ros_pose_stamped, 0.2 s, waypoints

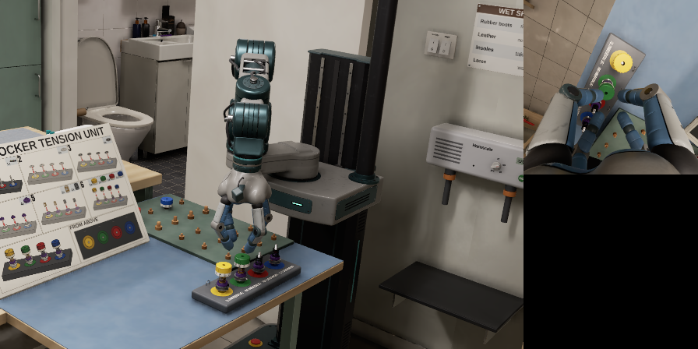R 590 218 111, 0 0 -100, -30 -96 0, 41, tips 0 -30 158, 29 0 157, 0 30 158, -30 0 157. Base. Camera 1753 1059 722, -78 -54 -31, -59 80 9
pose: {position: {x: 0.5897, y: 0.2183, z: 0.1110}, orientation: {x: -0.989, y: 0.149, z: -0.001, w: 0.002}}
gripper: {position: 0.0407}
thumb: {thumb_x: 0.0000, thumb_y: -0.0299, thumb_z: 0.1576}
index: {index_x: 0.0291, index_y: 0.0000, index_z: 0.1570}
middle: {middle_x: 0.0000, middle_y: 0.0298, middle_z: 0.1577}
ring: {ring_x: -0.0296, ring_y: 0.0000, ring_z: 0.1575}
base: {forward: 0.0000, left: 0.0000, turn_left: 0.000}

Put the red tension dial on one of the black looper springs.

pose: {position: {x: 0.5633, y: 0.1866, z: 0.1210}, orientation: {x: -0.997, y: 0.080, z: -0.001, w: 0.001}}
gripper: {position: 0.0414}
thumb: {thumb_x: 0.0000, thumb_y: -0.0302, thumb_z: 0.1577}
index: {index_x: 0.0300, index_y: 0.0000, index_z: 0.1570}
middle: {middle_x: 0.0000, middle_y: 0.0299, middle_z: 0.1577}
ring: {ring_x: -0.0292, ring_y: 0.0000, ring_z: 0.1574}
base: {forward: 0.0000, left: 0.0000, turn_left: -0.001}
